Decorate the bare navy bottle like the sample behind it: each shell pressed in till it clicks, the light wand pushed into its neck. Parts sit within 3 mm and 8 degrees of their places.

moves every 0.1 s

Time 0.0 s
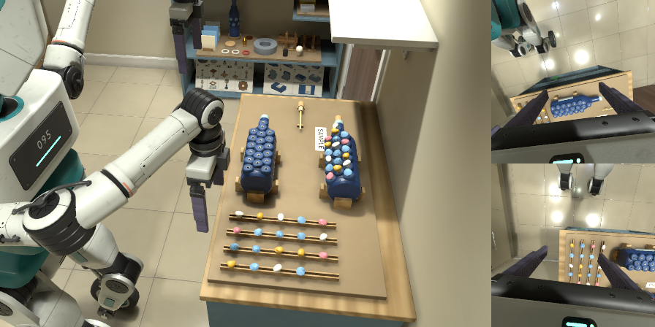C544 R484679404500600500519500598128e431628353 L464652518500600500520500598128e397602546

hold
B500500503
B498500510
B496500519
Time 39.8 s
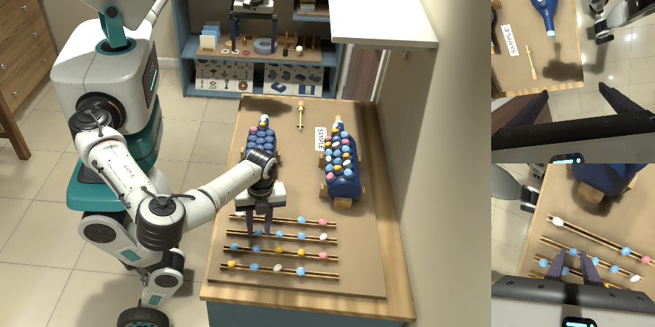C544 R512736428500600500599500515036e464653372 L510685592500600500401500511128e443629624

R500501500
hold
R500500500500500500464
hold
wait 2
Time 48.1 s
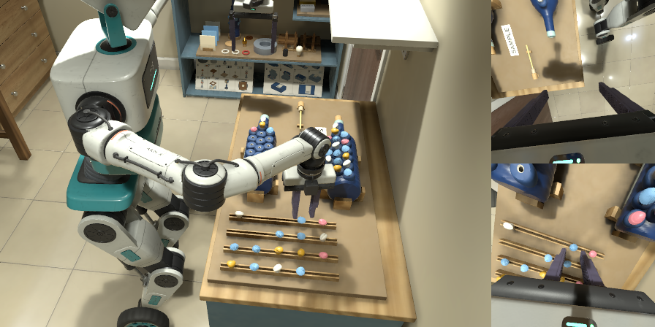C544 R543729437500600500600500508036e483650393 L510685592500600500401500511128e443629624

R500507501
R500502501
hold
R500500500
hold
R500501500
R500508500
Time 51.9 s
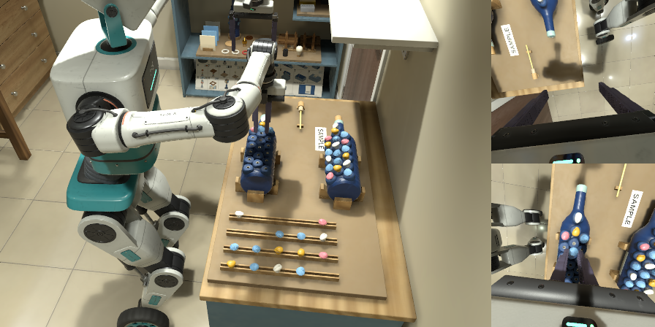C544 R515705502500600500599500490022e493637430 L510685592500600500401500511128e443629624

hold
hold
hold
R501504506
R501507512
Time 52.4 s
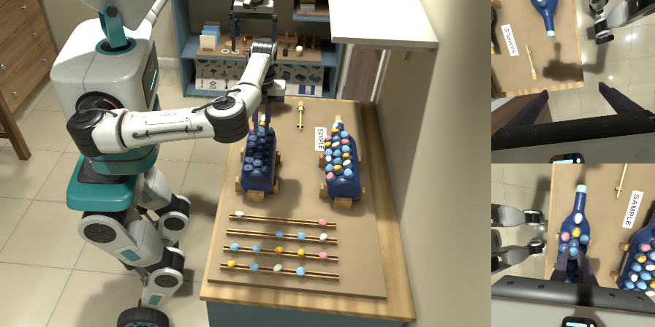C544 R515706503500600500599500490022e494638431 L510685591500600500401500511128e443629624

R500508510
R501506503
R501506499
R500507499
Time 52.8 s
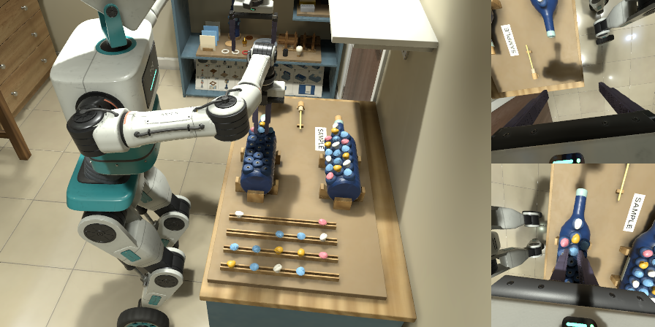C544 R515709506500600500599500490022e494640434 L510685592500600500401500511128e443629624

R499509500
R499510500
R499509500
hold
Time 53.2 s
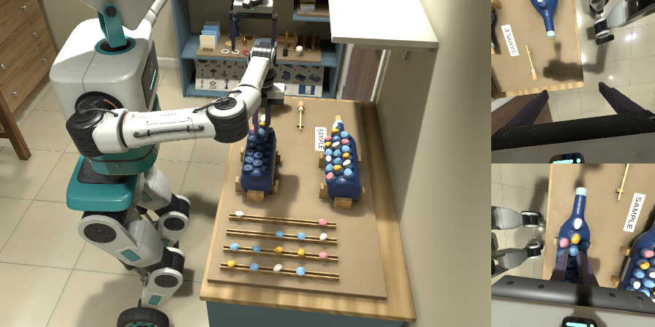C544 R515711506501600501599499490022e494640433 L509685591500600500401500511128e443629624

hold
R499505500
R499501500499500501510
R499500500499500501506
hold
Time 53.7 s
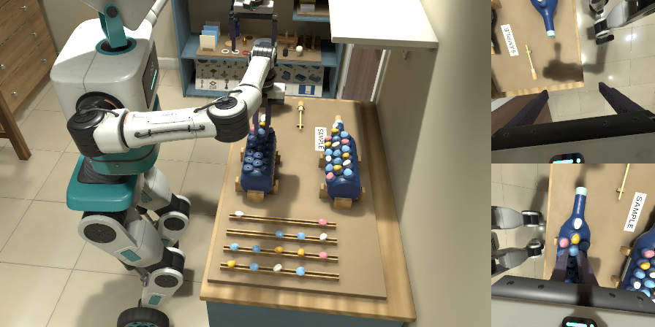C544 R515710506500600500599500489028e494640434 L510685592500600500401500511128e443629624

hold
hold
hold
hold
hold
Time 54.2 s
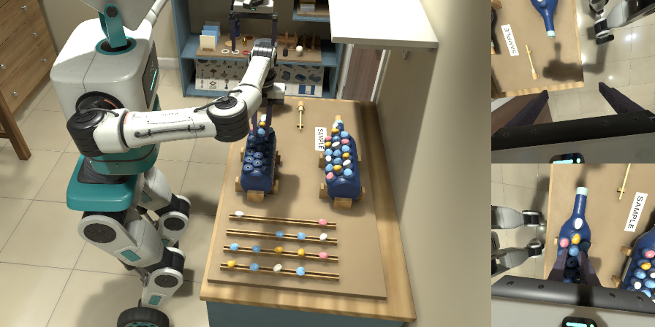C544 R515711506500600500599500490028e494640434 L510685592500600500401500511128e443629624

R500493499
R500486495
R501486480500498500500
R503491465500496500508
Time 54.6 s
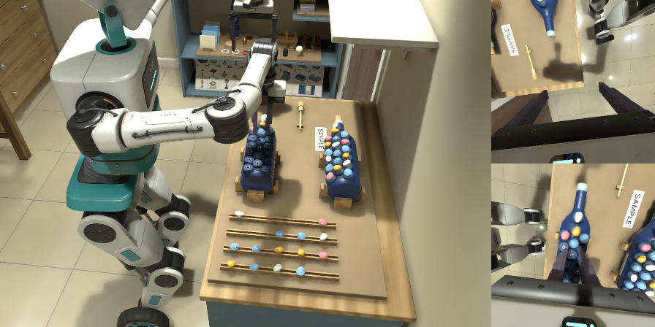C544 R516706500500600500600500492028e494638430 L510685592500600500401500511128e443629624

R505496452500495500500e493496455
R506500444500494500500e489498449
R506502441500494501500
R506502441500493501500
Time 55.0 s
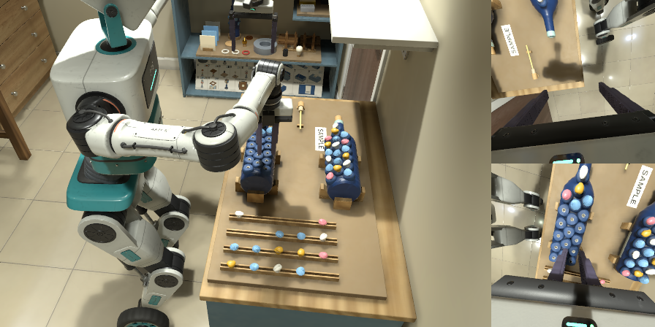C544 R518705478500600501600500499028e489638409 L510685592500600500401500511128e443629624

R505504442499492500500
R505505442499492500500
R506506441499493501500
R506508441499493501500
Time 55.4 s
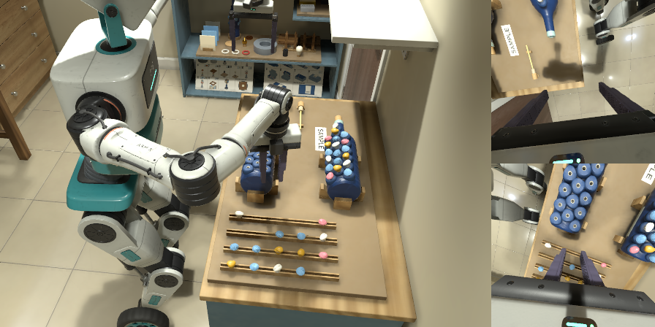C544 R521708449500600500599500513036e480641389 L510685592500600500401500511128e443629624

R506510442499492500500
R506513443500492500500e474505472
R505518444500493500500
R505522448499494500500
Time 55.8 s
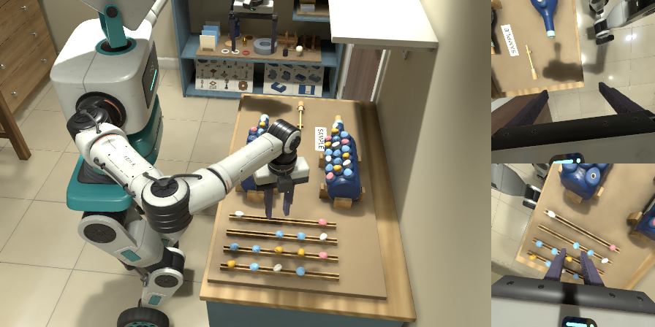C544 R524715424500600501597500524036e468644376 L510685592500600500401500511128e443629624

R504528458499495500500
R504531469499496499500
R502527482499497499500
R501521493
